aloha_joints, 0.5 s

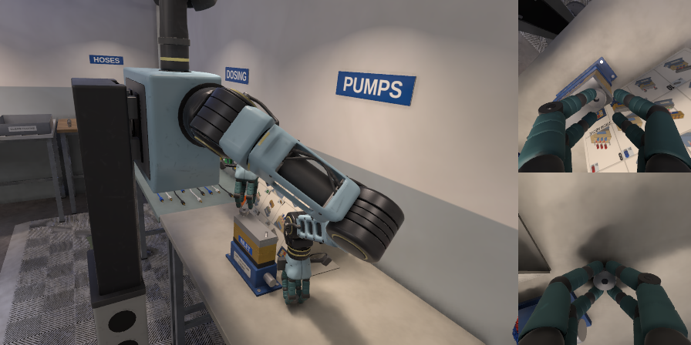R joints 52 48 -102 112 -133 65 6, 312 -167 815, 0 0 -100, -34 -94 0, 2, tips 19 -9 131, 19 9 132, -19 11 131, -19 -9 132. L joints 65 37 -88 134 -114 95 147, 280 73 1003, 0 1 -100, 63 78 1, 21, tips 18 19 131, 19 -18 131, -19 -18 131, -19 19 131. Torso joints 805. Base. Camera -144 -723 1410, 48 82 -32, 87 -49 5
[1.135, 0.639, -1.539, 2.341, -1.984, 1.655, 2.571, 0.19, 0.018, 0.019, 0.131, 0.019, -0.018, 0.131, -0.019, -0.018, 0.131, -0.019, 0.019, 0.131, 0.902, 0.846, -1.781, 1.955, -2.313, 1.138, 0.109, 0.02, 0.019, -0.009, 0.131, 0.019, 0.009, 0.132, -0.019, 0.011, 0.131, -0.019, -0.009, 0.132, 0.805, 0.000, 0.000, 0.000]

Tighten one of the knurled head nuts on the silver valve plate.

[1.084, 0.606, -1.590, 2.314, -2.067, 1.623, 2.656, 0.19, 0.018, 0.019, 0.131, 0.019, -0.018, 0.131, -0.019, -0.018, 0.131, -0.019, 0.018, 0.132, 0.933, 0.880, -1.763, 2.030, -2.290, 1.189, 0.116, 0.00, 0.019, -0.002, 0.128, 0.019, 0.000, 0.127, -0.019, 0.001, 0.127, -0.019, 0.001, 0.127, 0.805, 0.000, 0.000, 0.000]
